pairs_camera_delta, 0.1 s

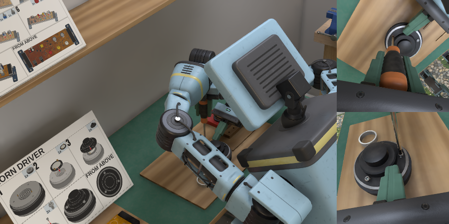R 171 93 2012, -50 85 -17, -77 -34 54, 0. L 121 1 1917, 6 80 59, 97 9 -22, 29. Base. Camera 1360, -7 -80 -60

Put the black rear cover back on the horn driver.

R: position x=+0 y=+5 z=+4 rotation rx=+0.5 ry=+0.4 rz=-0.8 | L: position x=+0 y=+3 z=+3 rotation rx=+2.4 ry=+25.0 rz=+18.2 grip=-29 | base forward=+0 left=+0 turn_left=+0.0
